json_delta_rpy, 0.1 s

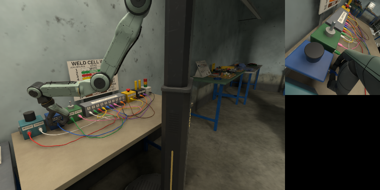R 585 160 30, 21 22 -95, -47 -83 -29, 1, tips 22 41 127, 25 68 130, 8 54 76, -14 51 68. Base. Camera -198 664 458, 36 -88 -30, -93 -37 -3

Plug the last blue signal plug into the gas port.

{"arm": {"position": {"x": 2.7, "y": -1.0, "z": 0.6}, "grip": 0.00}}
